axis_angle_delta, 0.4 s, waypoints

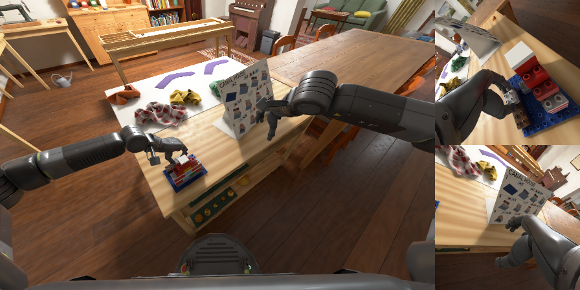R 469 -178 223, 0 0 -100, 99 17 0, 76, tips 15 2 125, 24 93 126, 6 92 125, -10 40 66, -22 39 60. L 461 165 47, 1 0 -100, -59 81 0, 27, tips 15 -23 124, 24 -66 126, 7 -65 125, -10 -43 56, -22 -42 50. Base. Head -1 48. Camera 94 -2 586, 64 -1 -77, -2 -100 0

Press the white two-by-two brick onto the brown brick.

right position: 0.1 0.0 0.1; rotation: -0.28 -0.01 0.96 0.4; gripper: 7.6; index: -0.1 0.0 0.0; middle: 0.1 0.0 0.0; ring: 0.0 0.0 0.1; little: 0.0 0.0 0.0
left position: 0.0 0.0 1.5; rotation: 0.38 0.71 0.60 0.6; gripper: 3.4; thumb: 0.0 0.4 0.0; index: 0.0 -0.4 0.0; middle: 0.0 -0.4 0.0; ring: 0.0 0.1 0.0; little: 0.0 0.0 0.0
base: 0.0 0.0 0.0
head: -0.1 0.0
